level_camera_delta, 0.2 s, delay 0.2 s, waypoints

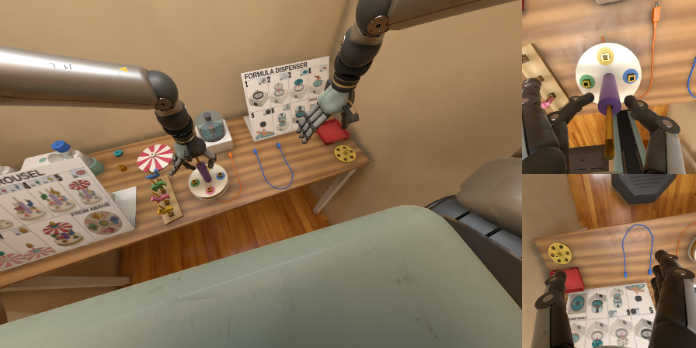R 201 402 407, 0 100 0, -96 0 -27, 126, tips 0 -75 145, 23 74 147, 0 74 147, -23 74 147. L -219 530 352, 1 100 -1, 99 -1 12, 44, tips 0 32 145, 23 -96 134, 0 -30 147, -23 -99 132. Base. Camera 669, 0 86 51, 100 0 0

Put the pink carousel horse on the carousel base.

R500499499 L500485499499499501500t500500500i500494496m500499500r500497496 B500501500
